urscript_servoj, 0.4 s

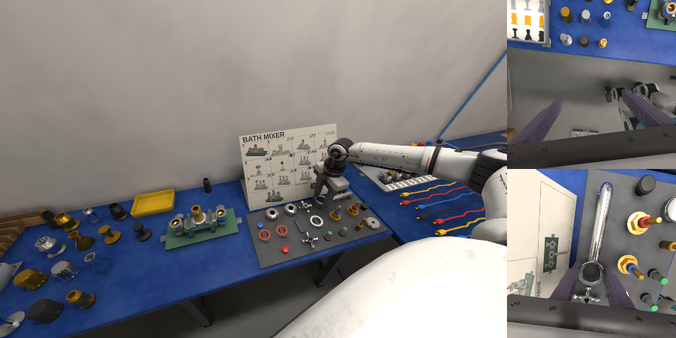R joints 47 80 -66 93 -98 72 -64, 392 -499 26, 0 0 -100, -97 23 0, 47. L joints 110 81 -81 122 -71 112 -134, 319 360 312, 0 0 -100, 0 -100 0, 128. Torso joints 378. Base. Head -30 40. Camera 144 -42 577, 66 -38 -64, -50 -87 0
servoj([0.8279, 1.3900, -1.1556, 1.6170, -1.7146, 1.2596, -1.1128]) # right
rq_move(161) # right
servoj([1.9234, 1.4078, -1.4103, 2.1360, -1.2315, 1.9609, -2.3390]) # left
rq_move(0) # left
set_torso([0.378])
set_base([0.000, 0.000, 0.0000])
set_head([-0.5212, 0.6991])

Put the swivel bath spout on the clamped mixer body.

servoj([0.8671, 1.4104, -1.1235, 1.6629, -1.7016, 1.3326, -1.0915]) # right
rq_move(180) # right
servoj([1.9232, 1.4090, -1.4104, 2.1361, -1.2319, 1.9606, -2.3402]) # left
set_head([-0.5187, 0.6985])
